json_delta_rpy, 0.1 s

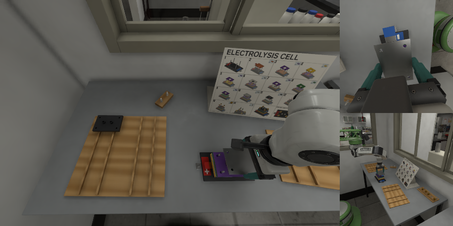R 586 -53 112, 0 0 -100, -100 -4 0, 84. Base. Camera 511 197 528, 52 2 -85, 3 -100 0

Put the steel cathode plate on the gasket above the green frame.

{"arm": {"position": {"x": -1.2, "y": 5.1, "z": 0.1}, "grip": 0.78}}
